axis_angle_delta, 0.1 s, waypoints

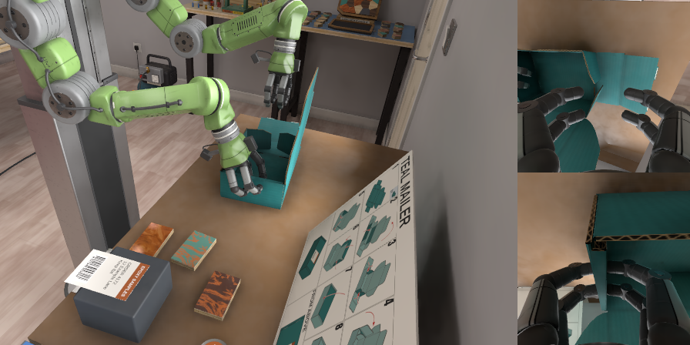R 501 -118 43, 48 4 -88, -8 100 0, 4, tips 17 -12 130, 18 9 130, -18 9 131, -18 -12 131. L 457 168 135, 2 -25 -97, -8 97 -25, 52, tips 18 34 134, 18 -34 134, -18 -35 134, -18 35 134. Base. Camera 709 -793 593, -24 78 -58, 94 33 6

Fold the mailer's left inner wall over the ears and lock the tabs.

right position: 0.1 -0.1 0.0; rotation: -0.17 -0.98 0.13 0.3; gripper: 0.0; thumb: 0.1 1.7 -1.2; index: 0.0 -2.6 -1.9; middle: 0.0 -2.6 -2.1; ring: 0.0 2.9 -2.5
left position: 0.3 8.5 -1.4; rotation: 0.78 0.49 -0.38 0.5; gripper: 5.2; thumb: 0.1 -0.1 -0.1; index: 0.0 0.0 0.0; middle: 0.0 0.0 0.0; ring: 0.0 0.0 0.0
base: 0.1 0.0 0.0
